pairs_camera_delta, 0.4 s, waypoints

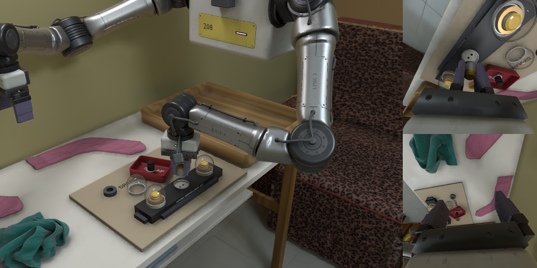R -456 -59 930, -1 88 48, -76 -32 57, 94. L -54 93 1040, -1 87 49, -98 -10 17, 21. Base. Camera 683, 1 -88 -48

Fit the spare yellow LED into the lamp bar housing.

R: position x=-1 y=+0 z=+0 | L: position x=+0 y=+8 z=+7 rotation rx=+0.0 ry=-0.1 rz=-0.1 grip=-6 | base forward=+0 left=+0 turn_left=+0.0
